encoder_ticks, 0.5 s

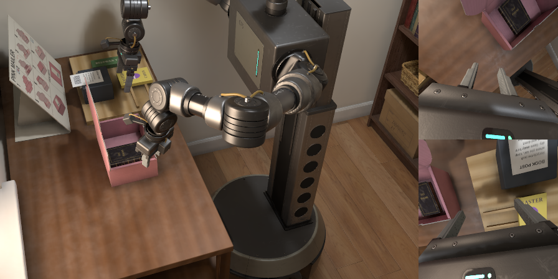R joints 114 37 -120 124 -66 -7 -6, 498 -255 922, 25 0 -97, 0 -100 0, 110. L joints 116 40 -113 112 -61 16 -70, 518 218 982, 8 -26 -96, -82 -57 8, 44. Torso joints 685. Base. Camera 750 1309 2096, -26 -68 -69, -94 34 2
3342,2465,687,3455,1302,1969,1977,110,3366,2503,767,3318,1349,2232,1247,44,685,0,0,2048

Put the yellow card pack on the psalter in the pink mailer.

3387,2717,612,3549,1289,1922,1807,110,3364,2503,766,3318,1350,2229,1247,44,686,0,0,2048
